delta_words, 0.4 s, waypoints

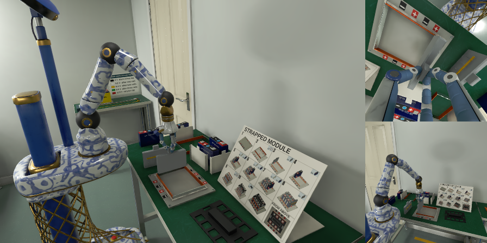R -89 510 1035, 1 100 -2, -44 2 90, 4, tips 0 -18 146, 5 4 145, -5 4 146. Base. Camera 665, -2 34 94, 100 6 0

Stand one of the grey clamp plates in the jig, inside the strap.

R right 2 away 4 tipnear 1 tipleft 1 open 27t500528482i469481470m530481469 B499500500
